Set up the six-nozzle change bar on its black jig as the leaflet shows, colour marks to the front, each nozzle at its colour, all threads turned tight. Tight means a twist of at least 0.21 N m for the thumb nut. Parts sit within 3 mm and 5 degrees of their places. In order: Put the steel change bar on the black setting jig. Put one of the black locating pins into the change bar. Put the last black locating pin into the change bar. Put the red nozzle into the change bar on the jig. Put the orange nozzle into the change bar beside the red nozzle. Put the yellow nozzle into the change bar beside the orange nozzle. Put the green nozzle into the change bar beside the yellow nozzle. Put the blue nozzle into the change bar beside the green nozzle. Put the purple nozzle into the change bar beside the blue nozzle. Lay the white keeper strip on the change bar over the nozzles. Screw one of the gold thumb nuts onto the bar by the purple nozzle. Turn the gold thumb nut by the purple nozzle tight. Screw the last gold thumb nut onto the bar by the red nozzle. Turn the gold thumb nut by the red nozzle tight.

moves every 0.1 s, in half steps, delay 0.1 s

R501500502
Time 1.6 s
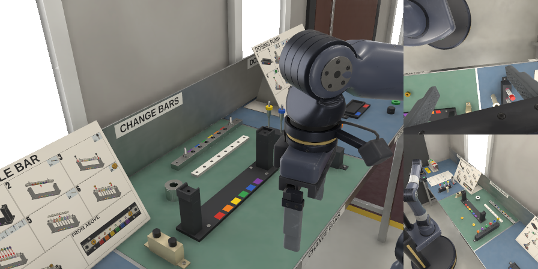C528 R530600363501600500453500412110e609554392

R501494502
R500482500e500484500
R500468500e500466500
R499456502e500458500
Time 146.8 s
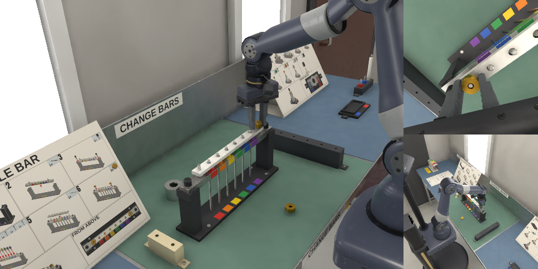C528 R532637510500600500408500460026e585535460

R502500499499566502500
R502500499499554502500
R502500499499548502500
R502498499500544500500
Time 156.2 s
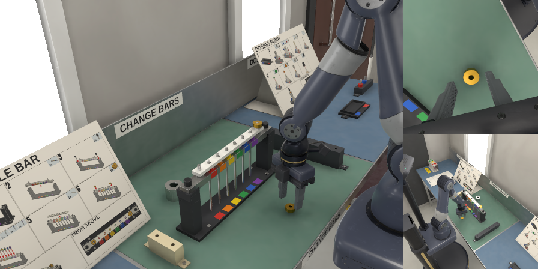C528 R549672466500600500553501415049e579535452

R502508499500500500494
R502510499
R502510501
R502510501
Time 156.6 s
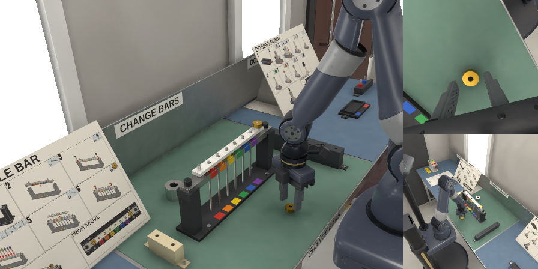C528 R549674465500600500553500415042e577536453

R502510501
R502510501
R500510500500500500497
R500508500500500500497
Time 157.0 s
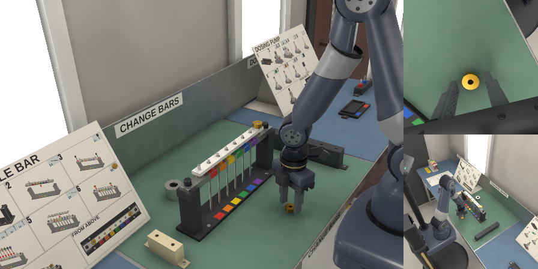C528 R549676466500600500553500415042e574537454

R502508501
R502508501
R502506501
R500504500
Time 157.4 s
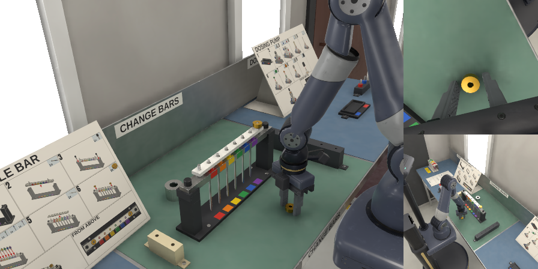C528 R549678466500600500553500415039e572538455

hold
hold
R502500501500500500461
hold
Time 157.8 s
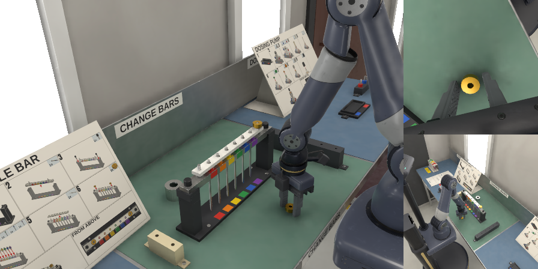C528 R549678466500600500553500415039e572539455

hold
hold
hold
hold
R502482501
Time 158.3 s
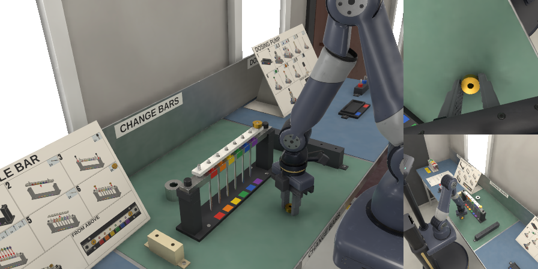C528 R549678466500600501553500415027e572539455

R500462500500496500500
R490432499500484500500
R474408496500468500500
R452402492500444500500
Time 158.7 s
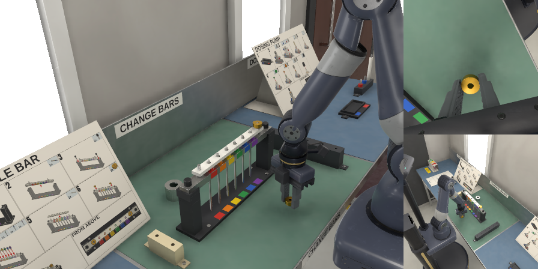C528 R548670465500600501557500418027e580534451

R432408490500422500500
R416416489500410500500
R408424487500408500500
R404434486500410500500
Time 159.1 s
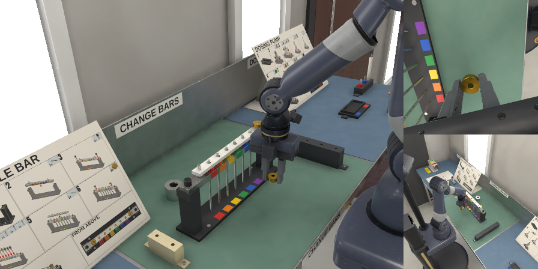C528 R531648463500600500595500468027e590531444

R400440485500410500500
R400442487500412500500
R400442487500412500500
R404450486500424500500
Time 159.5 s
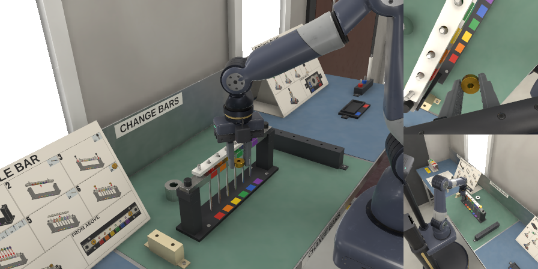C528 R512636460500600500596500527027e582533445

R412460486499440502500
R436484491499462502500
R459504496499482502500
R484512499
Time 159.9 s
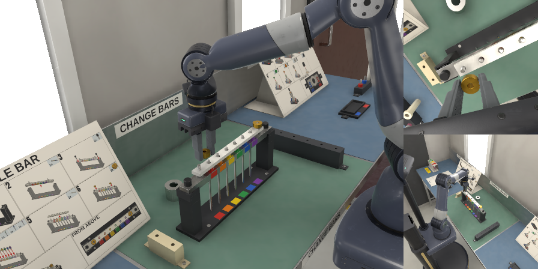C528 R493628457500600500574500568027e570538445

R496508499
hold
R504500501500500500500
hold
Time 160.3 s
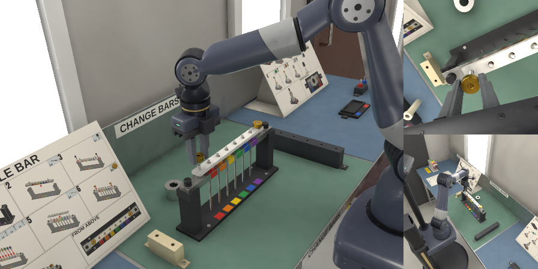C528 R490630457500600500572500569027e568539445

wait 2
R501500502
R501504502
R501506504
R501508504
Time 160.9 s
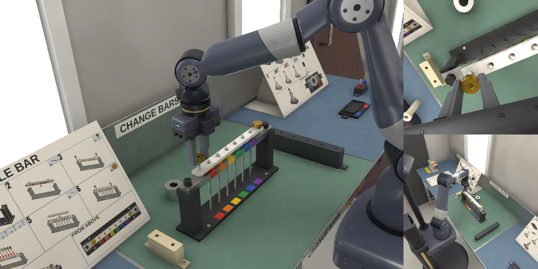C528 R490631457500600500572500569027e568539445

R501508502
R502508501
R502508501
R502510501
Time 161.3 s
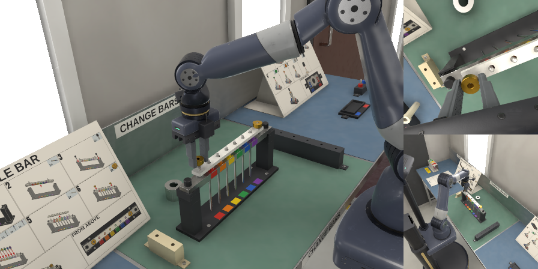C528 R490633458500600500572500569027e566540446

R502510501
R502508501
R502506501
R502504501
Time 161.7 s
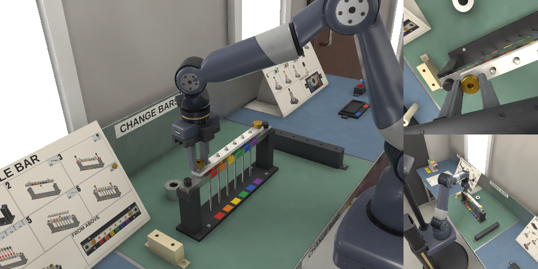C528 R490635458500600500572500569027e566540446

R502502501
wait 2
R502502501500542500500
R502502501500586500500
R502502501500602500500
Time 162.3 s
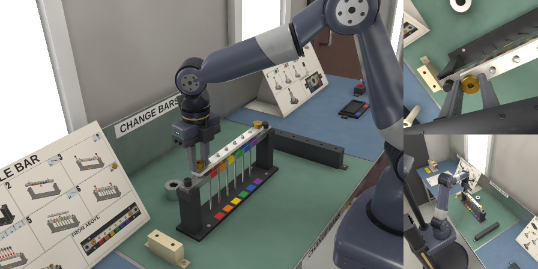C528 R490636458500600500585500552027e565540446

R502502501499602502500
R502502501499604502500
R502502501498604499500
R502502501498602499500
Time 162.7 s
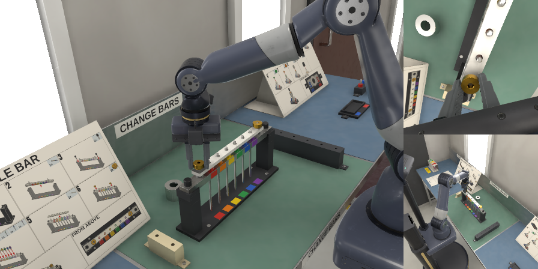C528 R490636458500600500599500487027e566540446

R504502501499604502500
R504502501499604502500
R504502501498604499500
R504502501498604499500
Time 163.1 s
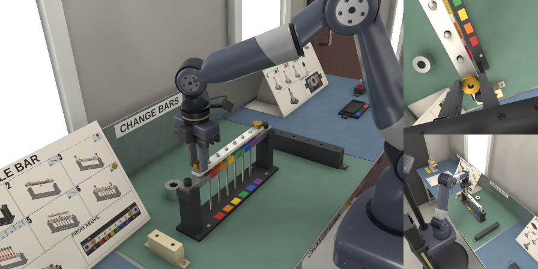C528 R490636458499600500562501422027e566540446

R504502501498604499500
R504502501498604499500
R504502501500602500500
R504502501500602500500
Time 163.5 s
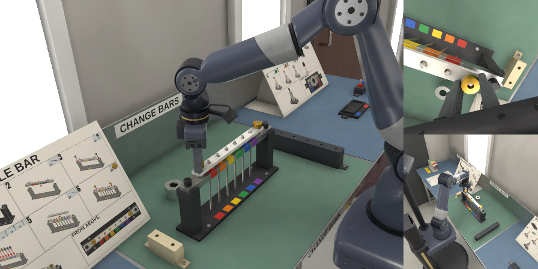C528 R490636458500600500489500401027e565540446

R504502499498602501500
R504502499498602501500
R504502499498602499500
R502502499498604499500
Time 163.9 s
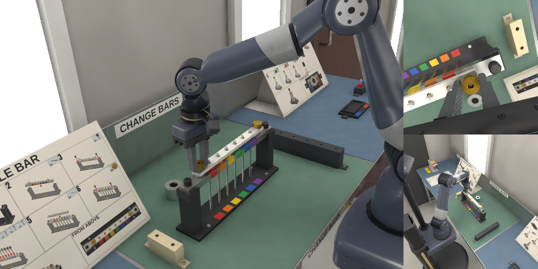C528 R490636458500600500417500444027e565540446

R502502499499604502500
R502502499499604502500
R502502499498602501500
R502502499498602501500
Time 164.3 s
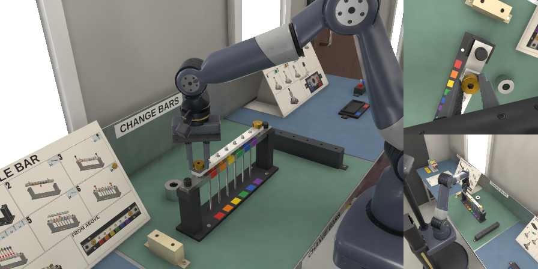C528 R490636458500600500402500518027e565540446

R502500499498604499500
R502500499498604499500
R502500501499602502500
R502500501499604502500
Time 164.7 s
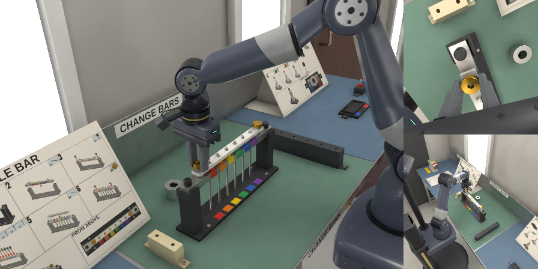C528 R490636458500600500435500576027e565540446

R502500501500596500500
R502500501500560500500
hold
R502500501500504500500
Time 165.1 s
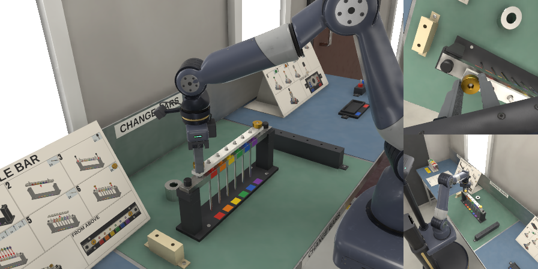C528 R490636458500600500495500600027e565540446

hold
hold
R502502501500492500510
R502502501500478500509
